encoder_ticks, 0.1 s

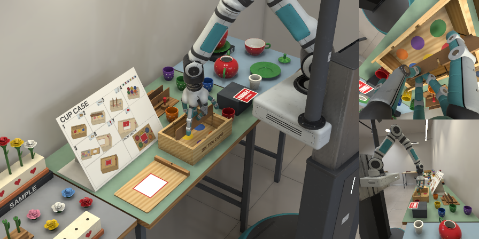R joints -38 30 122 -13 31 42, 412 235 118, 3 -12 -99, 99 12 2, 2, tips 0 -6 146, 89 -29 145, 6 8 147, -6 8 147, -89 -29 145. Torso joints 753. Base. Camera -849 1550 1435, 58 -56 -59, -70 -71 -1
1620,2387,3440,1900,2404,2530,2,0,-6,146,89,-29,145,6,8,147,-6,8,147,-89,-29,145,753,0,0,2048

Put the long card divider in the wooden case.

1620,2401,3440,1895,2391,2536,0,0,0,142,89,-29,145,0,1,142,0,1,142,-90,-29,145,753,0,0,2048
